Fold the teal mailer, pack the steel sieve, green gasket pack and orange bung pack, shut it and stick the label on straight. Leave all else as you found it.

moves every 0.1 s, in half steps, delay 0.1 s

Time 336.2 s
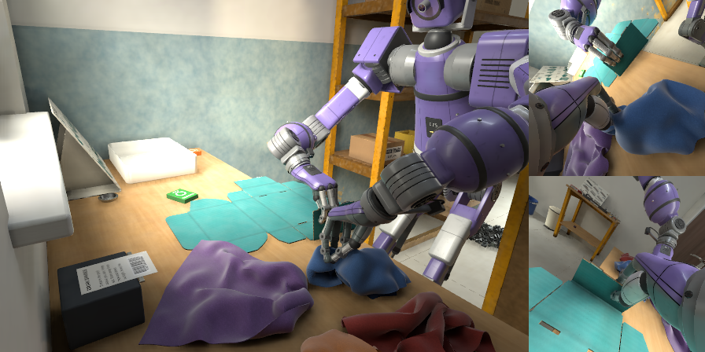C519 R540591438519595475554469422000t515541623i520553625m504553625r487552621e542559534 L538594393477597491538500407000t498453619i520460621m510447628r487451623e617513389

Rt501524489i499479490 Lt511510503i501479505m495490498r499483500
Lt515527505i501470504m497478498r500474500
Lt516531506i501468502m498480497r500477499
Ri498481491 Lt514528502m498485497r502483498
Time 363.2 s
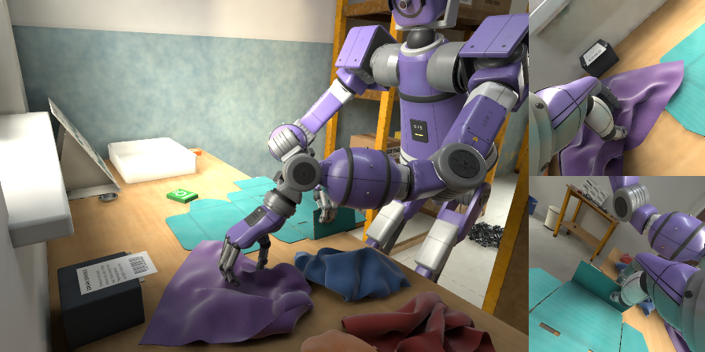C519 R541591438519595475554469422000t515540624i521552625m504552625r487552620e531563538 L493599392500600500591500541050t514485624i521420625m504420625r487422622e590551404

L500500500
hold
Lr500499500
hold
L500502500
L500504500
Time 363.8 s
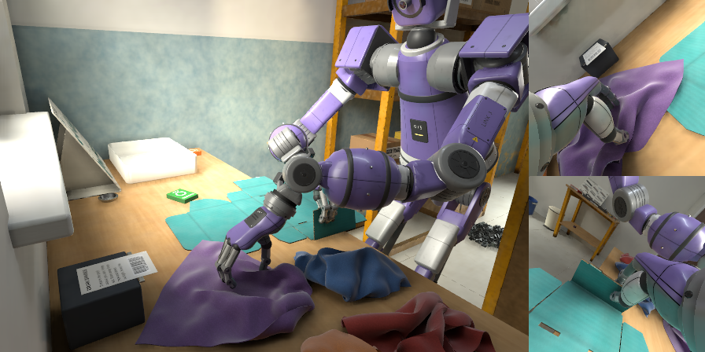C519 R541591438519595475554469422000t515540624i521552625m504552625r487552620e531563538 L493599392500600500591500541056t514489624i521418625m504417625r487417622e590551404

L500506500
Lt501498500i500502500m500501500r500502500
L500504500t501497500r500506500
L500506500t501489500i500505500m500503500
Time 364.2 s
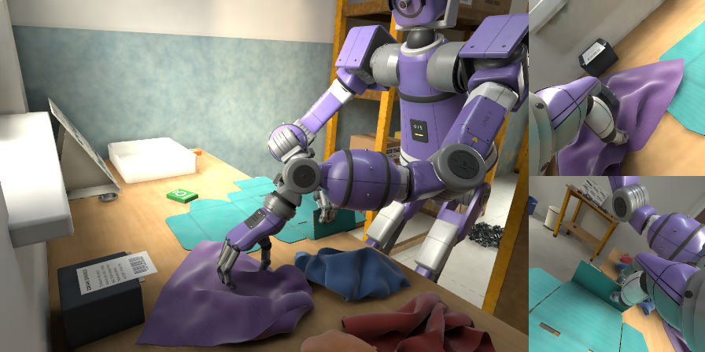C519 R541591438519595475554469422000t515540624i521552625m504552625r487552620e531563538 L493600392500600500591500541055t514488624i521419625m504418625r487418622e590551405

Lt502482498i500509499m500505499r500505500
Lt502479497i500510499m500506499r500503500
Lt502482497i500510499m500507500r500505500
Lt501488498i500508499m500507500r500506500
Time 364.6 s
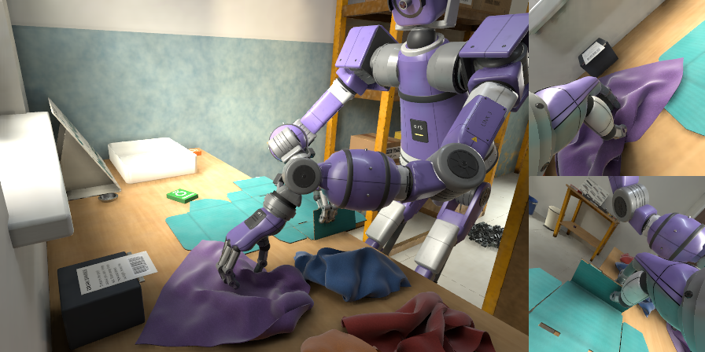C519 R541591438519595475554469422000t515540624i521552625m504552625r487552620e531563538 L493600392500600500591500541030t516471622i521428624m504423624r487424622e590551405

Li500507499m500506500r500507500
L500504500t500499501i500504500m500505500r500507500
Lt499503501i500501500r500506500
Lt499505502i500499501r500505500
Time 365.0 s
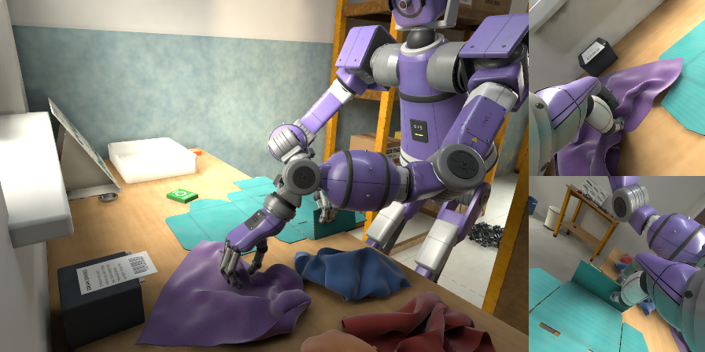C519 R541591438519595475554469422000t515540624i521552625m504552625r487552620e531563538 L493601392500600500591500541015t516463621i521436624m504431624r487432622e590551405

L502506500t499505502m500502501r500504500
Lt499506502i500499501
L502506498t499506502
Lr500501500
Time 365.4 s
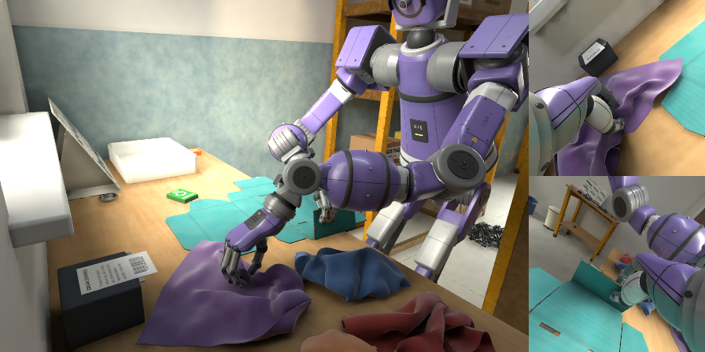C519 R541591438519595475554469422000t515540624i521552625m504552625r487552620e531563538 L493600392500600500591501541017t516465622i521435625m504433625r487437622e590551405

Lt499506502i500499500r500499500
L502506500t499507502i500498500m500499500r500497500
Lt499509502i500497500r500494500
hold
Ri498479488m500496497r501499500 Lt499510501
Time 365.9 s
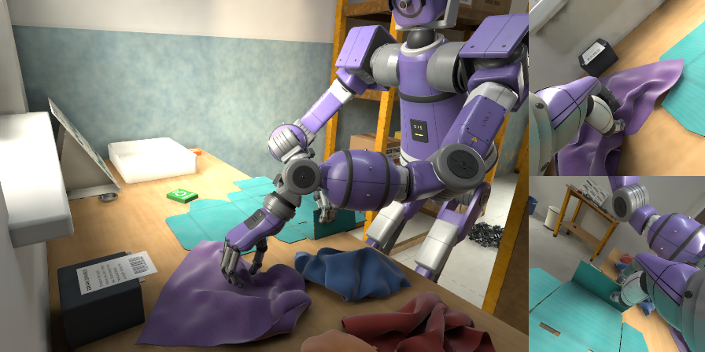C519 R541591438519595475554469422000t515540624i521552625m504552625r487552620e531563538 L492600392500600500591500541021t515468623i521432625m504432625r487432622e590551405

Lt500505501i500501500m500502500r500502500
L502506500t500501501i499500500m500501500r500505500
Lt501493499i500503499m500502499
Ri497480489m500496498r500498499 Lt501487497i500507499m500503499
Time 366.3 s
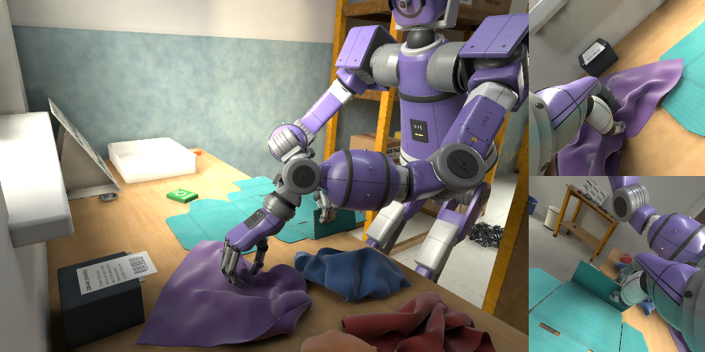C519 R541591438519595475554469422000t516540624i522552625m504552624r488552621e531563538 L493600392500600500591500541021t515469624i521433625m504433625r487436622e590551405

L502506500t502483495i500509498m500505498
Lt502486496i500508499r500501500
Lt499508503i500498501m500501501
Lt499510504m500498502r500503500
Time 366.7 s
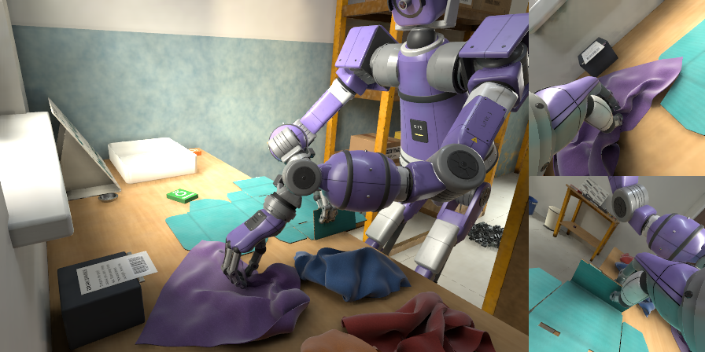C519 R541591438519595475554469422000t516540624i521552625m504552624r488552621e531563538 L493601392500600500591500541003t516457621i521440624m504438624r487437622e590551405

L500504500t500501501i500501500m500500501r500503500
Lt501490497i500506498m500503499r500503500
Li500507498m500504499r500502500
Lt501489496i500507498m500504499r500502500
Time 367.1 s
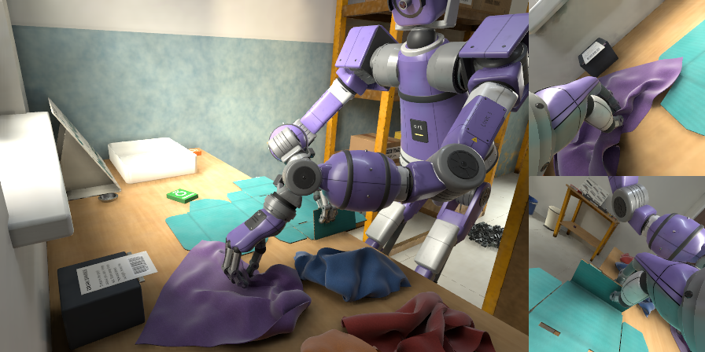C519 R541591438519595475554469422000t516540624i521552625m504552624r488552621e531563538 L493601392500600500591500541001t516457621i521441624m504440624r487440622e590551405

L500504500
Lt501490496i499507498m500503499r500502500
Ri498479489m500497499
L500506500
Li500508498r500501500
Lt501489496
hold
Lm500503500
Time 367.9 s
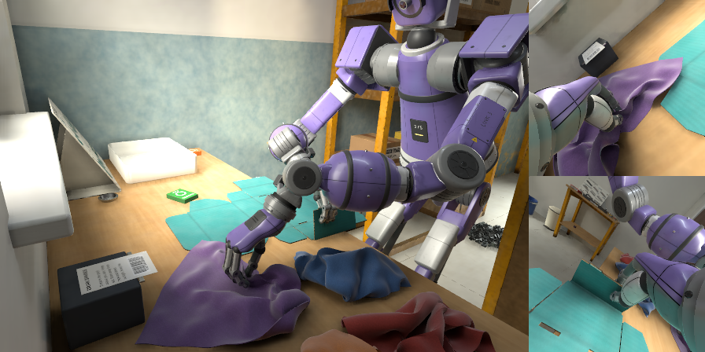C519 R541591438519595475554469422000t515540624i520552625m504552625r488552621e531563538 L493601392500600500591500541000t516457622i521442624m504442624r487443622e590551405

Lr500501500
L500504500t501488495i499508497m500503499
Li499509497r500502500
hold
Lm500503499
L502506500
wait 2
L498486500500500500500
L498468502
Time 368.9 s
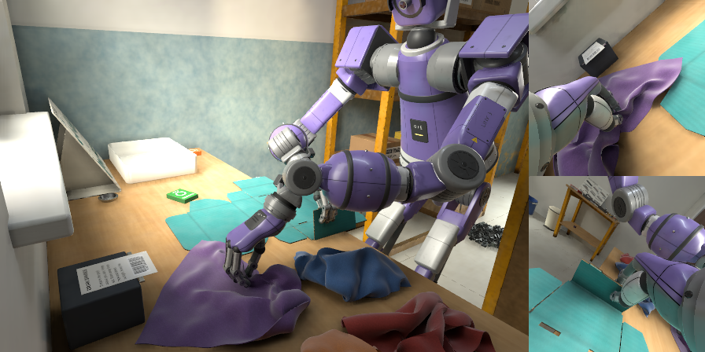C519 R541591438519595475554469422000t515540624i520552625m504552625r488552621e531563538 L493600392500600500591500541000t516457622i520442624m504442624r487444622e590551405

L496452501498500502500
L496448503497500505500
L494440503497500507500
L494434501497500507500
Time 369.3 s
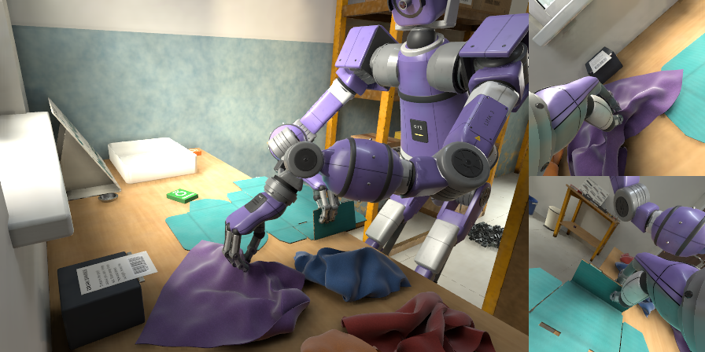C519 R541591438519595475554469422000t515540624i520552625m504552625r488552621e531563538 L492589392496600498591504541000t516457622i520442624m504443624r487444622e591549402

L493430497497500509500
L493430497497500509500
L493434493497500509500
L492438489497500509500
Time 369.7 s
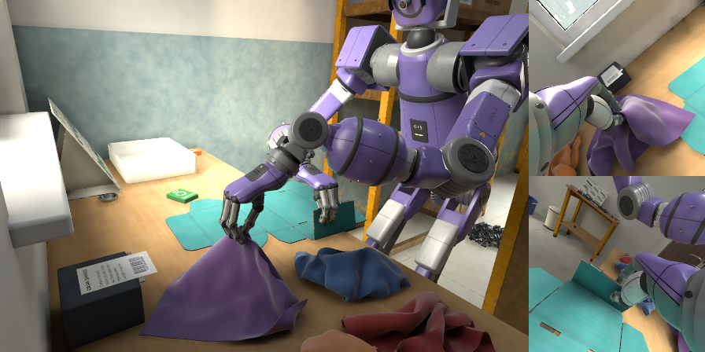C519 R541591438519595475554469422000t515540624i520552625m504552625r488552621e531563538 L490574391490599496591511541000t516457622i520442624m504443624r487444622e590546400

L494442485495500509500
L495450481495500507500e500478484
L496468486
L499490494500500502500
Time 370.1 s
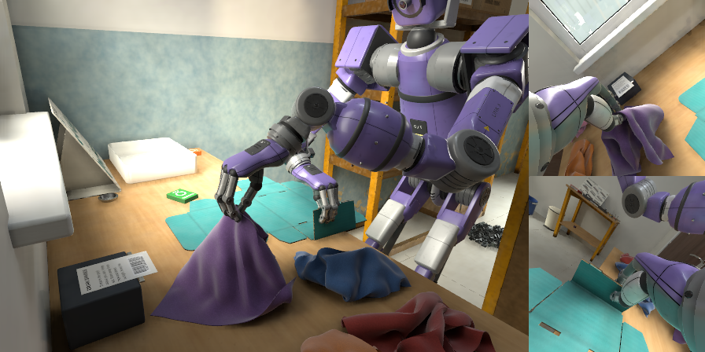C519 R541591438519595475554469422000t515540624i520552625m504552625r488552621e531563538 L489563388485599493590517541000t516457622i520442624m504443624r487444622e590542397

hold
L500500500
hold
hold
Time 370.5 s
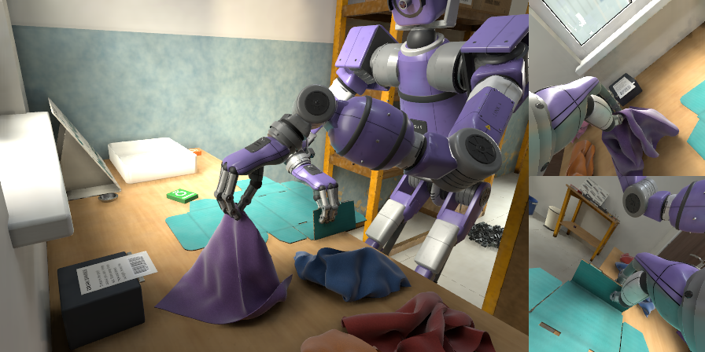C519 R541591438519595475554469422000t515540624i520552625m504552625r488552621e531563538 L489563388485599493590517541000t516457622i520442624m504443624r487444622e590542397

hold
hold
hold
hold
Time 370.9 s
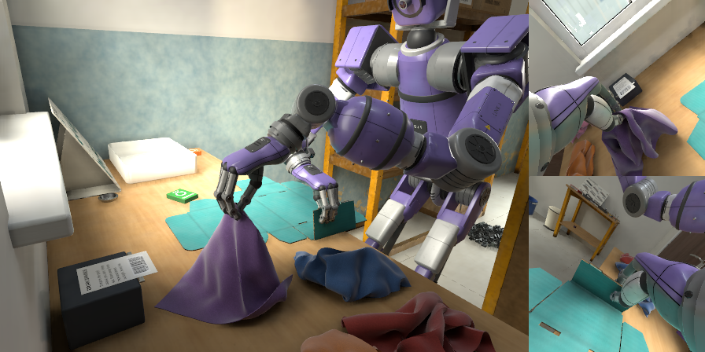C519 R541591438519595475554469422000t515540624i520552625m504552625r488552621e531563538 L489563388485599493590517541000t516457622i520442624m504443624r487444622e590542397

hold
hold
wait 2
L503462481498500502500
L504432459499500504500
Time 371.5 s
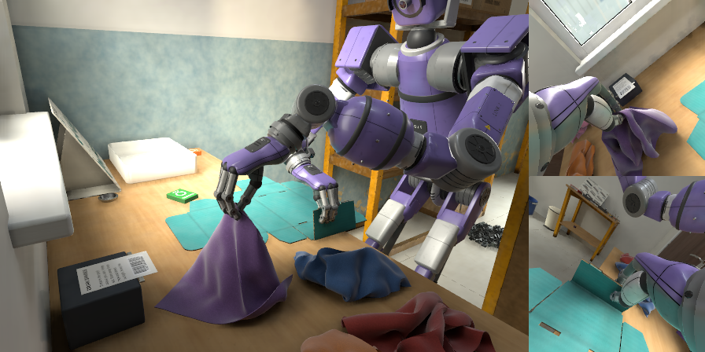C519 R541591438519595475554469422000t515540624i520552625m504552625r488552621e531563538 L489561387484598493590518541000t516457622i520442624m504443624r487444622e590541396

L501440443497500507500
L499474438
L491496431499500504500
L489510427497500507500
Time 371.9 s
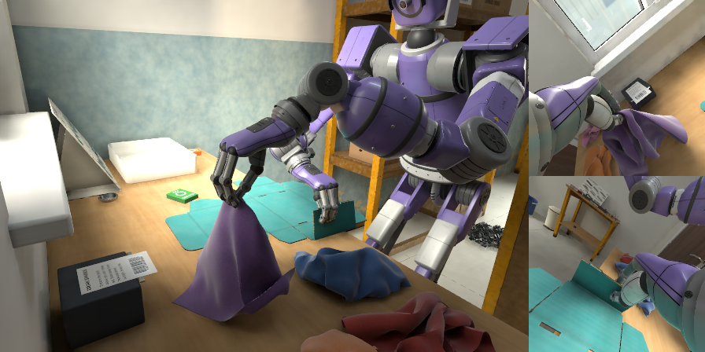C519 R541591438519595475554469422000t515540624i520552625m504552625r488552621e531563538 L488553373481598491589521540000t516457622i520442624m504442624r487444622e590536393

L492528451499500504500
L496544476500500500500
L497570496501500494500
L498590502503500491500
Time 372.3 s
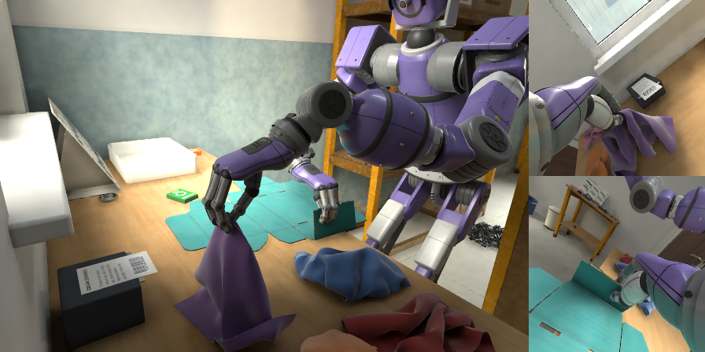C519 R541591438519595475554469422000t515540624i520552625m504552625r488552621e531563538 L487562366481598491589521540000t516457622i520442624m504443624r487444622e590537394

L499592504505500491500
L501584504503500491500
L501576504503500491500
L498572502503500493500
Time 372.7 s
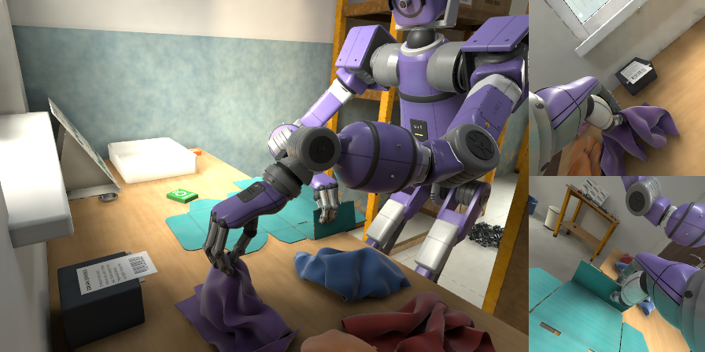C519 R541591438519595475554469422000t515540624i520552625m504552625r488552621e531563538 L487581367488599494590514540000t516457622i520442624m504442624r487444622e588541398

L498566502503498495500
L500558502501500496500
L500534502499500496500t500499499i500500499m500495500r500493501
L500512502500500498500t499520503i501484502m500486502r500481501
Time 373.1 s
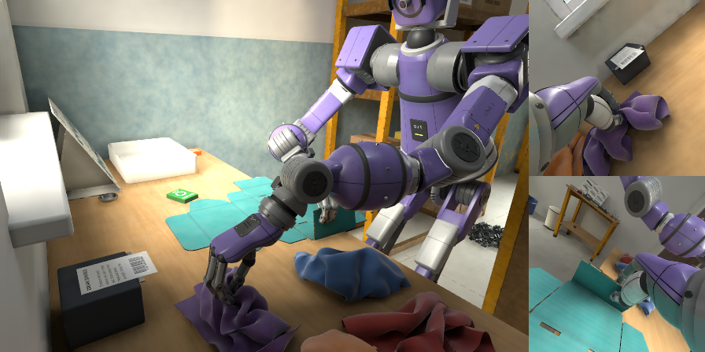C519 R541591438519595475554469422000t515540624i520552625m504552625r488552621e531563538 L487592368491600496591510541000t516457622i520442624m504441624r487443622e585542401

Lt499535502i501475501m500474501r500476500
L500500500t500534502i501475501r500476499
Lm500485499
Lt500508500
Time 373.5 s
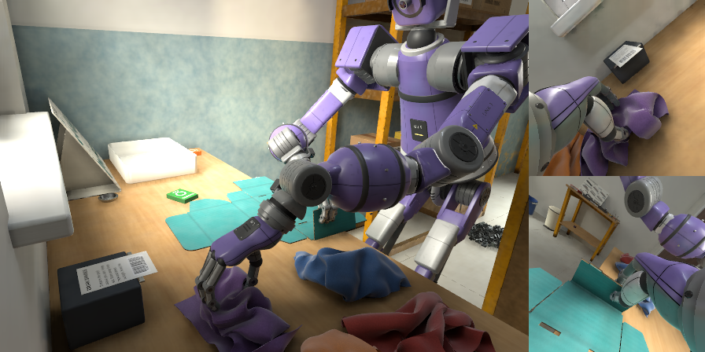C519 R541591438519595475554469422000t515540624i520552625m504552625r488552621e531563538 L487592368491600496591510541060t515491624i521415626m504416625r487415622e585542401

Lm500497500
hold
hold
L500496500
L502478500500500502500
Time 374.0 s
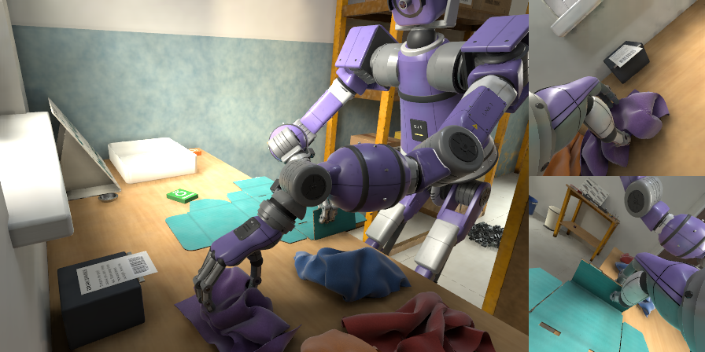C519 R541591438519595475554469422000t515540624i520552625m504552625r488552621e531563538 L487592368491600496591510541065t515493625i521414626m504413625r487413622e585542401

L504458499499500504500e517496479
L507446503497500505500
L509440509497500507500
L519436519497500507500
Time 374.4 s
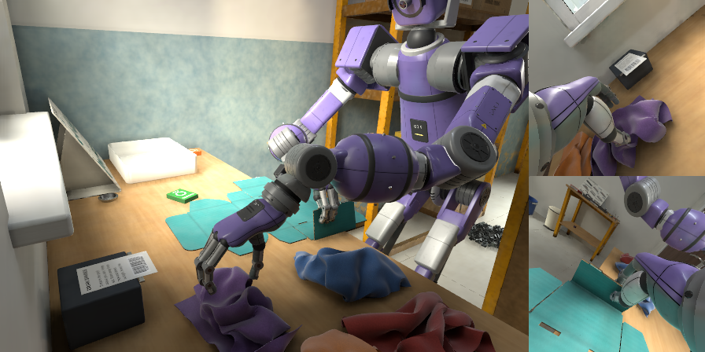C519 R541591438519595475554469422000t515540624i520552625m504552625r488552621e531563538 L488581369487599494590514541065t515493625i521414626m504413625r487413622e590542397

L529428532497500509500
L541422546496500511500
L546426552496500511500
L531454534497500507500
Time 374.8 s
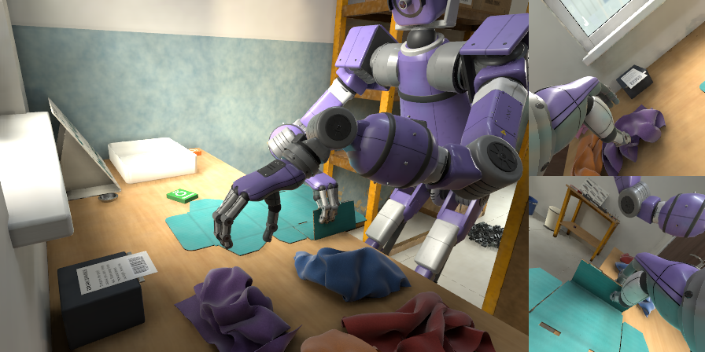C519 R541591438519595475554469422000t515540624i520552625m504552625r488552621e531563538 L496566377480597490589523540065t515493625i521414626m504413625r487413622e600545393

hold
L500500502
Ri499480490
hold
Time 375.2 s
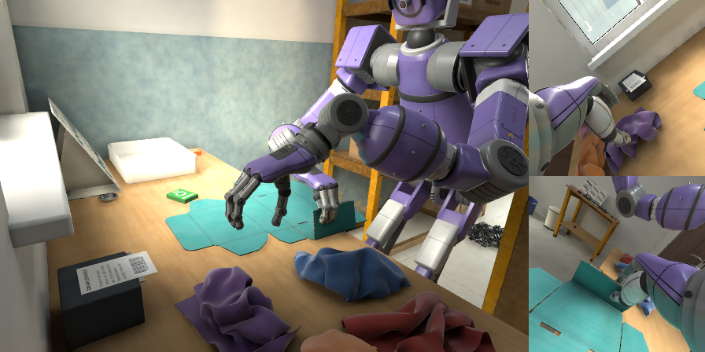C519 R541591438519595475554469422000t515540624i520552625m504552625r488552621e531563538 L498564379479597490589524540065t515493625i521414626m504413625r487413622e601546392

R500500500500496500500
R500500500500492500500
R500500500500492500500
R498496500500494500500t501518493i499484493
R498484502500498500500t500506498i500494498m500499500r500499500
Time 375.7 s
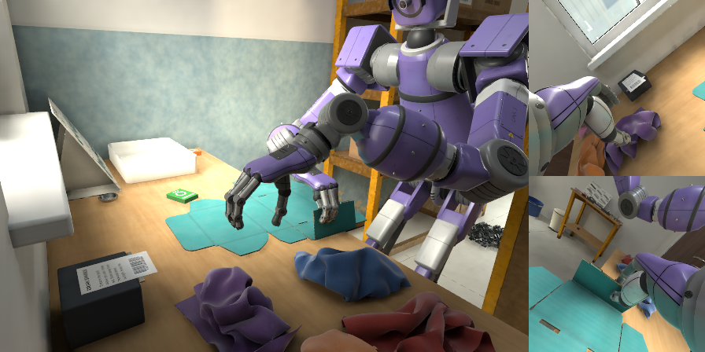C519 R541591438520595476557469424000t515540624i520553625m504552625r488551620e530563537 L498564379479597490589523540065t515493625i521414626m504413625r487413622e601546392

R497470507500502500500t500499500i501500500m500501500r500501500 L502500500t500498500i500502500m500503500r500502500
R495462509500506500500t500499500i500501500m500502500r500502500 L512498502t500496500i500504500m500505500r500504500
R496458511502512502500t500499500i500502500m500503500r500503500 L527498506502502498500t500493500i500507500m500507500r500507500
R498464510505520503500t500498500i500502500m500503500r500503500 L550496511503502495500t500491500i500505500r500505500
